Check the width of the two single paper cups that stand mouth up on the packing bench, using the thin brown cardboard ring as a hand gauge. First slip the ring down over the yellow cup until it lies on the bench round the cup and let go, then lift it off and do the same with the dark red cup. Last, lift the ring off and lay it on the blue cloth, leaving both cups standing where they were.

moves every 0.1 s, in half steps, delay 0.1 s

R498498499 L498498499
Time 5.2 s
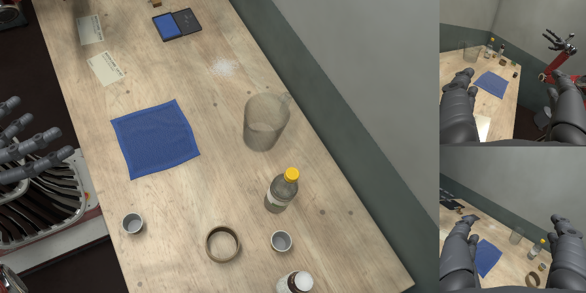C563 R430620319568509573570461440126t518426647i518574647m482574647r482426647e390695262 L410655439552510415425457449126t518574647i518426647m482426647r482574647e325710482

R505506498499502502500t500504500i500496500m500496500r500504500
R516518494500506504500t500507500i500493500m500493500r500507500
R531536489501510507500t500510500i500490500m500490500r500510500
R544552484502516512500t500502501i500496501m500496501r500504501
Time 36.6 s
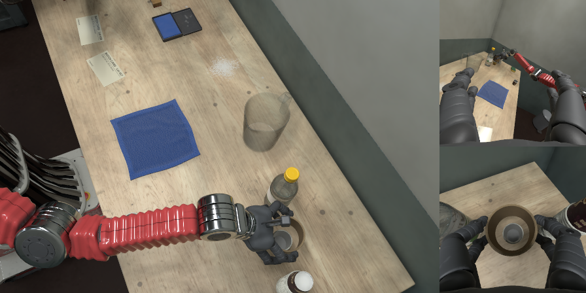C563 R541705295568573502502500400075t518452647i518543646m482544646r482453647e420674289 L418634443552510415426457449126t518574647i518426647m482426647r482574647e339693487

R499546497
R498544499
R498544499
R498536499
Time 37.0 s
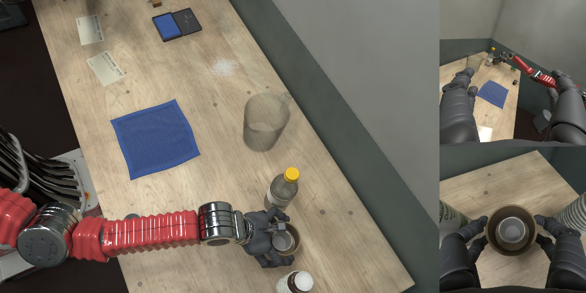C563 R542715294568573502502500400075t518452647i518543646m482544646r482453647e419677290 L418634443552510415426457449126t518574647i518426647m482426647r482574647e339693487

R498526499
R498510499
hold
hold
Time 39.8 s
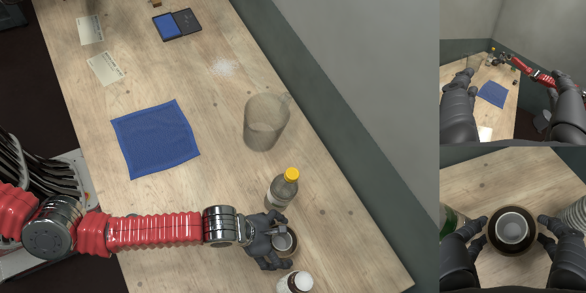C563 R542719295565576502502501400082t519451647i518549647m482548646r482450647e421675293 L419634443552510415426457449126t518574647i518426647m482426647r482574647e339693487

R498496499499500502500t500496500i500498500m500498500r500501500
Rt500498500i500492500m500491500r500506500
R500492500t500503500i500487499m500486499r500512499
R499478497t500507500i500485499m500485499r500515499
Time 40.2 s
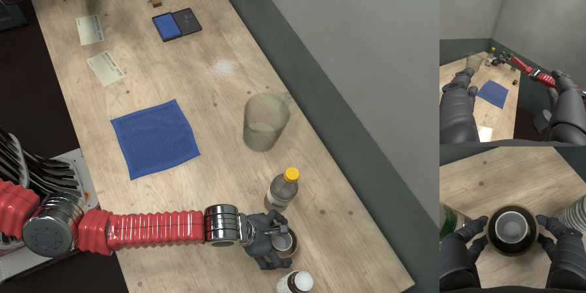C563 R542719295563577502502500400078t519451647i518545647m482545646r482452647e422674294 L419634443552510415426457449126t518574647i518426647m482426647r482574647e339693487

R498462499i500488499
R498448499
R498442499r500515499
R496438498e502486494
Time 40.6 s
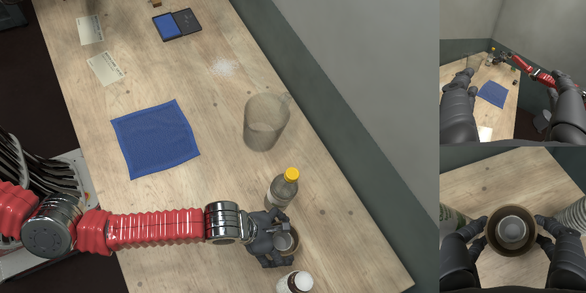C563 R542711294564577502502500400075t519452647i518543646m482543646r482453647e422671293 L419634443552510415426457449126t518574647i518426647m482426647r482574647e339693487

R491440500e499494493
R475444502
R455452504
R435470504
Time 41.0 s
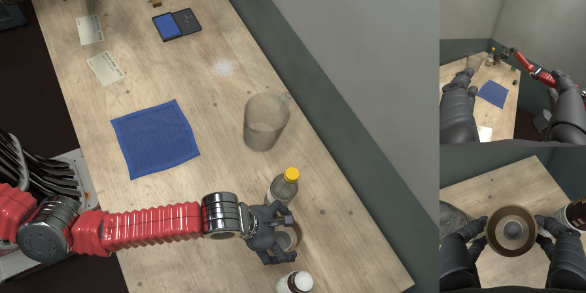C563 R538700295564577501502500400075t519452647i518543646m482543646r482453647e420673287 L419634443552510415426456449126t518574647i518426647m482426647r482574647e339693487

R416484507
R404496511
R396502514502500501500e435532424
R391506514e433522427
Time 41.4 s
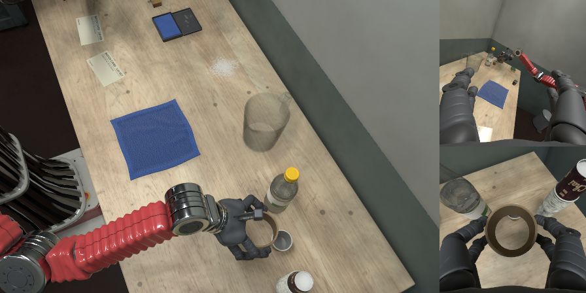C563 R520697297564577501502500400075t519452647i518543646m482543646r482453647e407680270 L419634443552510415425457449126t518574647i518426647m482426647r482574647e339693487

R390508513e433508429
R390506511e434496432
R390506511e436488437
R394508513e439488445
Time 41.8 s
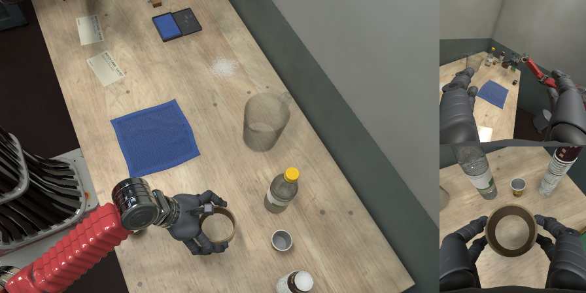C563 R496698300564577501502500400075t519452647i518543646m482543646r482453647e392680255 L418634443552510415425457449126t518574647i518426647m482426647r482574647e339693487

R396508514e441506461
R397506512e441522474
R390506511e438532482
R395506511499502502500e440536487
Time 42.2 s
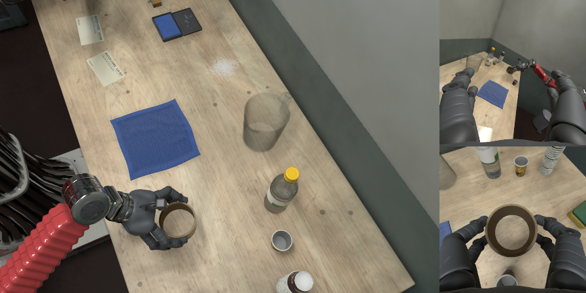C563 R473700303564577502502500400075t519452647i518543646m482543646r482453647e378684248 L418634443552510415425457449126t518574647i518426647m482426647r482574647e339693487

R401508512
R417506510
R437502505
R457502503
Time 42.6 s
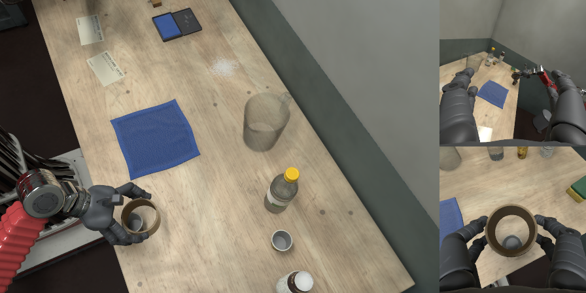C563 R454702305564577501502500400075t519452647i518543646m482543646r482453647e368691247 L418634443552510415425457449126t518574647i518426647m482426647r482574647e339693487

R478502501
R489500500
R494498499
hold
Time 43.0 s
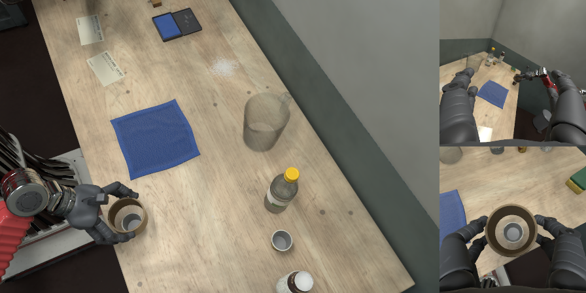C563 R449702305564577501501500400075t519452647i518543646m482543646r482453647e366692247 L418634443552510415426457449126t518574647i518426647m482426647r482574647e339693487

hold
hold
R501512498
R503526497
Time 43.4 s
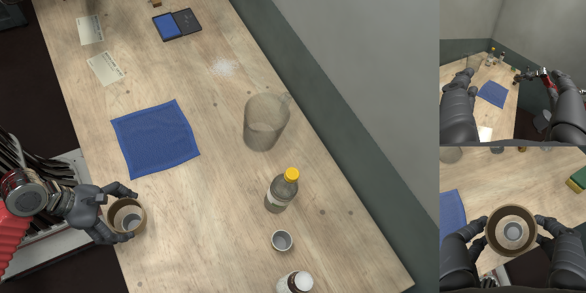C563 R449703305563577501501500400075t519452647i518543646m482543646r482453647e365692247 L418634443552510415426457449126t518574647i518426647m482426647r482574647e339693487

R502540496
R501548498
R498552499
R498544499502500501500
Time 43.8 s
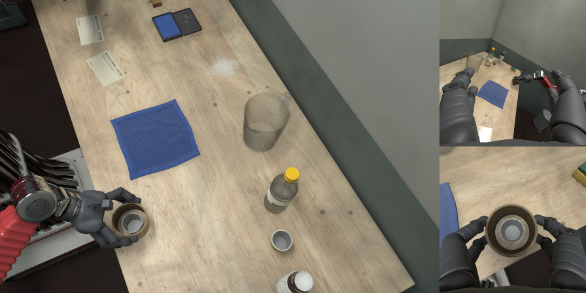C563 R450712305563577501501500400075t519452647i518543646m482543646r482453647e362695247 L418634443552510415426457449126t518574647i518426647m482426647r482574647e339693487

R498534499
R500520500
hold
R498500499
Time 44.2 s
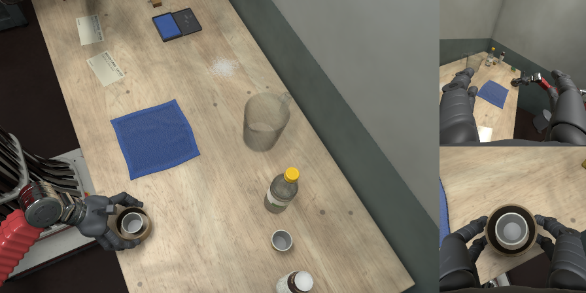C563 R450719305563578501501501400075t519452647i518543646m482543646r482453647e358698248 L418634443552510415426457449126t518574647i518426647m482426647r482574647e339693487

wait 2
Rt500504500i500492500m500491500r500512500
Rt500501500i500497500m500497500r500504500
Rt500499500i500501500m500501500r500499500
hold
Rt500499500i500501500m500501500r500499500
Rt500499500
Rt500497500i500503500m500503500r500497500
Rt500494500i500509500m500509500r500493500
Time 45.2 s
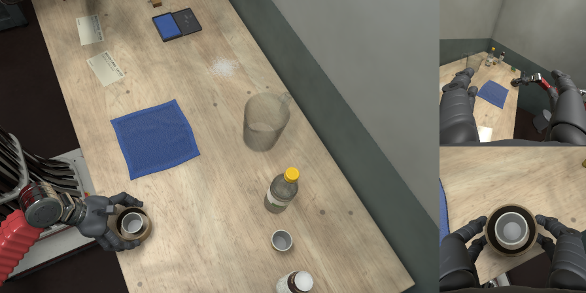C563 R450719305563578501501501400080t519449647i518545647m482546646r482450647e358698248 L418634443552510415426457449126t518574647i518426647m482426647r482574647e339693487

Rt500491500i500513500m500512500r500490500
Rt500491500i500512500m500512500r500491500
Rt500495500m500507500r500495500
Rt500499500
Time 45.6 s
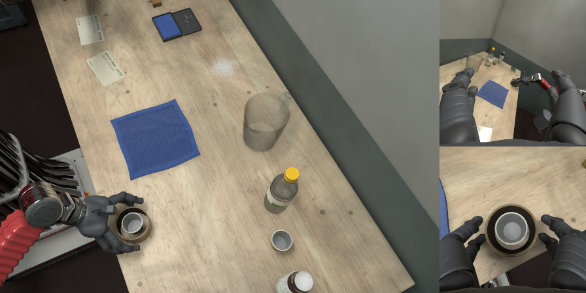C563 R450719305563578501501501400103t519439647i518559647m482559647r482440647e358698248 L418634443552510415426457449126t518574647i518426647m482426647r482574647e339693487

hold
hold
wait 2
R500498500499500506500t500505500i500497500m500497500r500503500
R500496500499500513500t500509500i500493500m500493500r500506500
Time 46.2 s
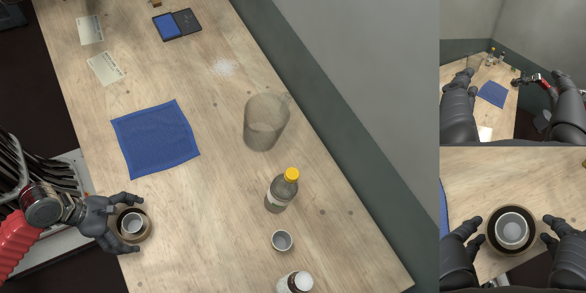C563 R450719305562579501501501400102t519441647i518559647m482559647r482440647e359697248 L418634443552510415425457449126t518574647i518426647m482426647r482574647e339693487

R502496501500500515500t500511500i500490500m500490500r500509500
R500496500501500513500t500509500i500489500m500489500r500511500
Ri500489500m500489500r500512500
Rt500504500i500495500m500495500r500505500
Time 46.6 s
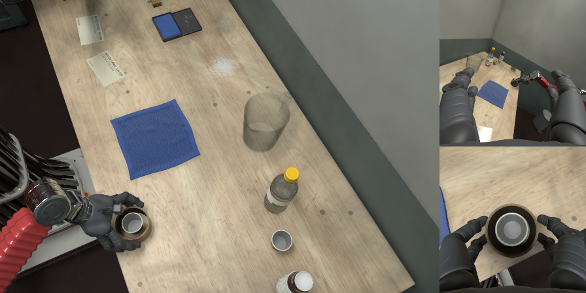C563 R450719305554584501501501400078t519453647i518547647m482547647r482452647e364695248 L418634443552510415426457449126t518574647i518426647m482426647r482574647e339693487

Rt500504500i500496500m500499500r500504500
Rt500496500i500496500m500495500r500505500
Rt500499500i500490499m500489499r500510499
Rt500504500i500485499m500484499r500515499
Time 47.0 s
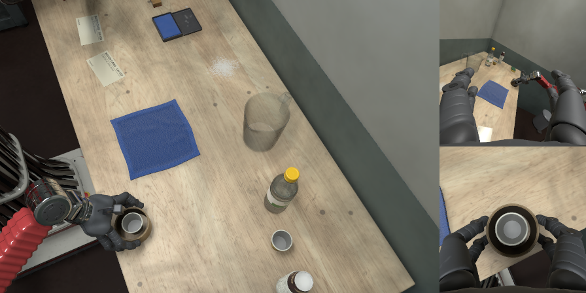C563 R450719305554584501501501400077t519451647i518544646m482545647r482453647e364695248 L418634443552510415426457449126t518574647i518426647m482426647r482574647e339693487

hold
R500494500m500488499
R500480500r500516499
R500460500
R500434500500496500500e525482498
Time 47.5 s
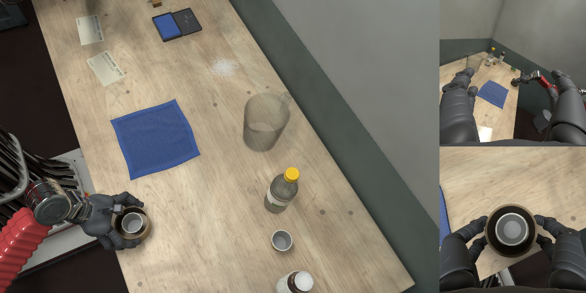C563 R450717305554584501501501400074t519452647i518542646m482543646r482453647e365693247 L418634443552510415426457449126t518574647i518426647m482426647r482574647e339693487

R498416504500494500500
R501416527500492500500
R506424553500490500500
R509454565500490500500
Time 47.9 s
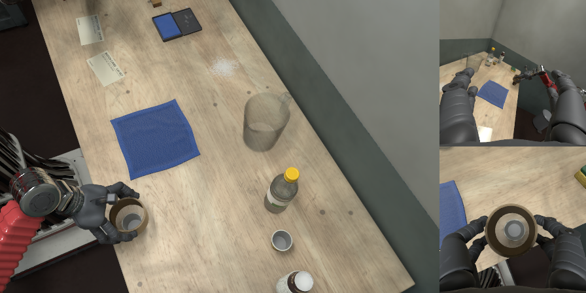C563 R450700309554584504506501400074t519452647i518542646m482543646r482453647e377683247 L418634443552510415425457449126t518574647i518426647m482426647r482574647e339693487

R508480567500490500500
R507494569500490500500e557480525
R508500573502490501500e556528551
R511502581503488499500e556548566
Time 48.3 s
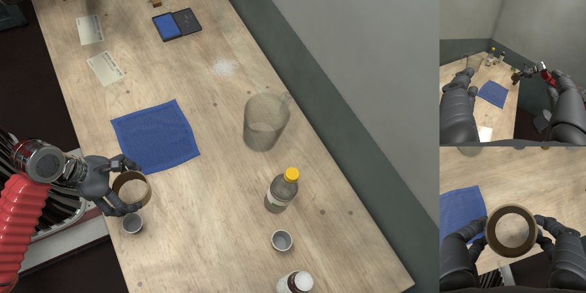C563 R452696324554584507513500401074t519452647i518542646m482543646r482453647e390679253 L418634443552510415426457449126t518574647i518426647m482426647r482574647e339693487

R509502589503486499500e556542572
R510500598500486500500e563518571
R510504602500484500500e560508572
R512510603501484498500e552516577
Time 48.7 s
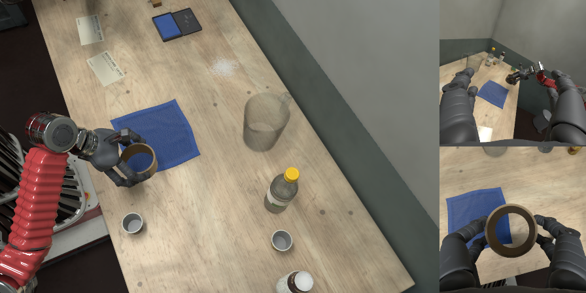C563 R455697344553584512523500403074t519452647i518542646m482543646r482453647e404685269 L418634443552511415426457449126t518574647i518426647m482426647r482574647e339693487

R511518601503486499500e543510571
R510528592502488501500e532510562
R508536573500490500500
R503542547501492498500
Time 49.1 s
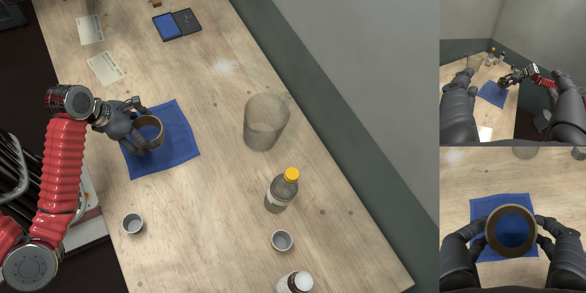C563 R457703365551584518533500405074t519452647i518542646m482543646r482453647e411688284 L418634443552510415426457449126t518574647i518426647m482426647r482574647e339693487

R502536525
R499522508
R497510501502498501500
R498504499
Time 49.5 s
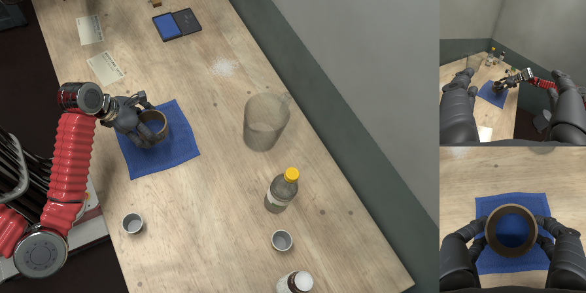C563 R458710371551584519535500406074t519452647i518542646m482543646r482453647e410691285 L418634443552510415426457449126t518574647i518426647m482426647r482574647e339693487

hold
hold
hold
R502514496
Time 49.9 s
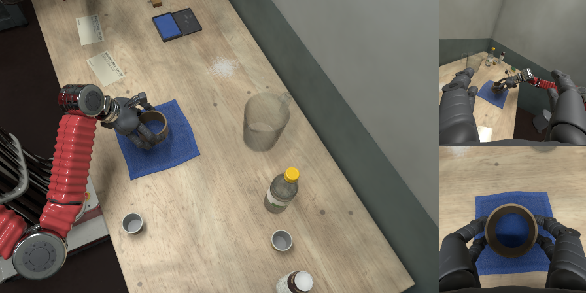C563 R458711371551584520536501407074t519452647i518542646m482543646r482453647e410691285 L418634443552510415426457449126t518574647i518426647m482426647r482574647e339693487

R502530494
R502534496
R499524497
R499510497499502497500
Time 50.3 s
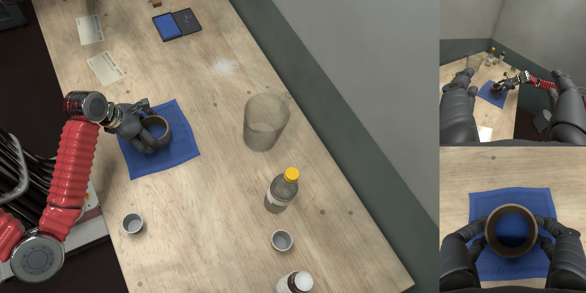C563 R458717370551584520536501407074t519452647i518542646m482543646r482453647e408693283 L418634443552510415426457449126t518574647i518426647m482426647r482574647e339693487

R499502497
R497498501500500500500
hold
Rt500503500i500492499m500491499r500512499
R498496499500498500500t500501500i500497500m500497500r500504500
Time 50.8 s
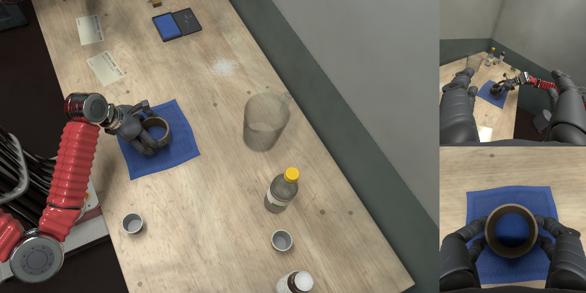C563 R458718370551584519535500406074t519452647i518542646m482543646r482453647e408693283 L418634443552510415426457449126t518574647i518426647m482426647r482574647e339693487

R498496499500496500500t500499500i500501500m500501500r500499500
hold
Rt500499500i500501500m500501500r500499500
Rt500499500m500501500
R498496499t500497500i500503500m500503500r500497500
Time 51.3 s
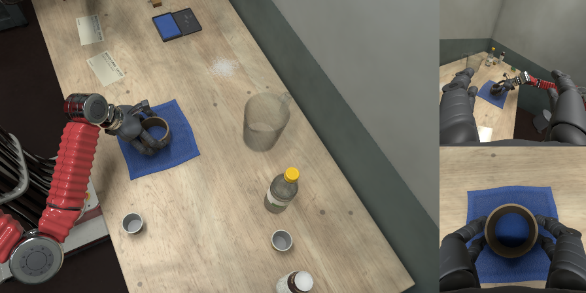C563 R458718370551584520537500407078t519450647i518544646m482545646r482451646e408693282 L418634443552510415426457449126t518574647i518426647m482426647r482574647e339693487

R498480499t500494500i500509500m500508500r500493500
R498460499t500491500i500513500m500512500r500491500
R496436498t500489500i500514500m500513500r500490500
R496418498t500489500i500512500m500512500r500490500
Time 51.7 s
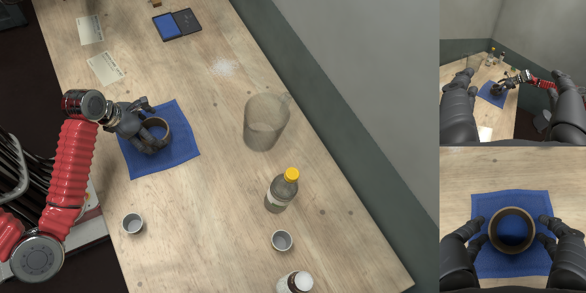C563 R458710370551584520537500407100t519441647i518556647m482556647r482442647e410690283 L418634443552510415426457449126t518574647i518426647m482426647r482574647e339693487

R500410500t500490500i500511500m500511500r500489500
R502412501t500491500i500511500m500511500r500489500
R500434500t500493500i500511500m500511500r500491500e525458507
R501452498t500495500m500507500e517464501
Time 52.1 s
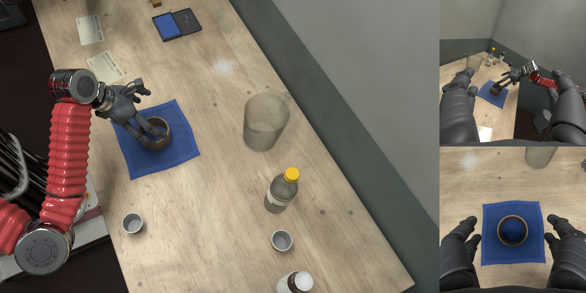C563 R458693370551584520537500407126t519428647i518571647m482571647r482428647e416682286 L418634443552510415426457449126t518574647i518426647m482426647r482574647e339693487

R501474498i500503500e508482501
hold
hold
R498498499
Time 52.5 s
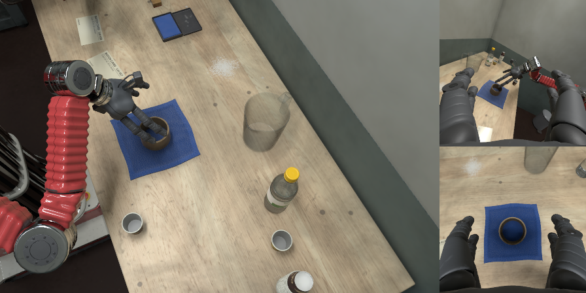C563 R459690370551584520537500407126t519426647i518574647m482574647r482426647e417680287 L418634443552510415426457449126t518574647i518426647m482426647r482574647e339693487

hold
hold
hold
hold
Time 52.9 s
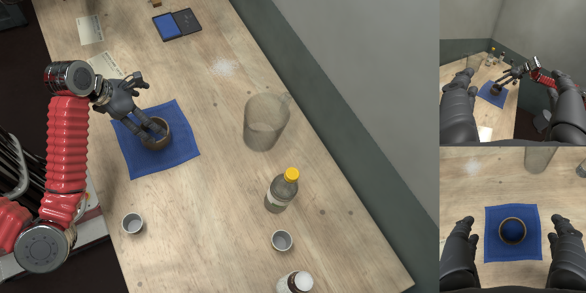C563 R459690370551584520537500407126t519426647i518574647m482574647r482426647e417680287 L418634443552510415426457449126t518574647i518426647m482426647r482574647e339693487

hold
hold
hold
hold
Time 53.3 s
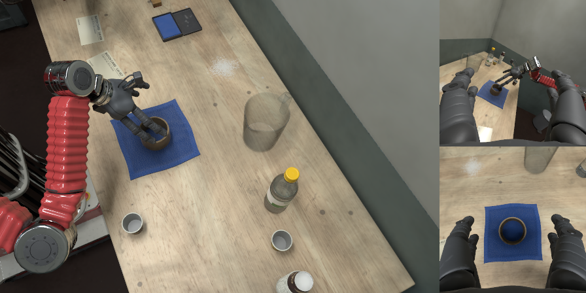C563 R459691370551584520537500407126t519426647i518574647m482574647r482426647e417680287 L418634443552510415426457449126t518574647i518426647m482426647r482574647e339693487

done
